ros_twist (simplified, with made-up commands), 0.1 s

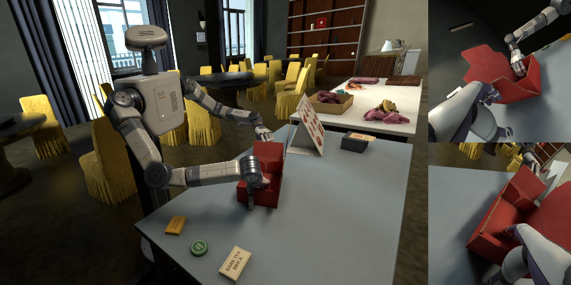R 588 -97 19, 3 -4 -100, -8 100 -4, 96, tips 15 -12 123, 21 106 124, 4 106 125, -13 107 122, -28 103 103. L 521 242 80, 32 -41 -85, -51 69 -52, 62, tips 15 -9 125, 21 -83 125, 4 -88 125, -12 -86 122, -28 -87 110. Base. Camera 830 -784 597, -47 79 -40, 87 48 -8

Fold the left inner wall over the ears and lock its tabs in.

right_twist: {linear: {x: 0.000, y: 0.000, z: 0.000}, angular: {x: 0.00, y: 0.00, z: 0.00}}
right_gripper: {position: 0.096}
right_thumb: {thumb_x: 0.000, thumb_y: 0.000, thumb_z: 0.000}
right_index: {index_x: 0.000, index_y: 0.000, index_z: 0.000}
right_middle: {middle_x: 0.000, middle_y: 0.000, middle_z: 0.000}
right_ring: {ring_x: 0.000, ring_y: 0.000, ring_z: 0.000}
right_little: {little_x: 0.000, little_y: 0.000, little_z: 0.000}
left_twist: {linear: {x: 0.043, y: -0.146, z: 0.038}, angular: {x: -0.06, y: -0.07, z: -0.52}}
left_gripper: {position: 0.018}
left_thumb: {thumb_x: 0.002, thumb_y: -0.046, thumb_z: -0.018}
left_index: {index_x: 0.000, index_y: 0.018, index_z: -0.009}
left_middle: {middle_x: 0.000, middle_y: 0.019, middle_z: 0.000}
left_ring: {ring_x: 0.000, ring_y: 0.000, ring_z: 0.000}
left_little: {little_x: 0.000, little_y: 0.000, little_z: 0.000}
cmd_vel: {linear: {x: 0.000, y: 0.000}, angular: {z: 0.00}}
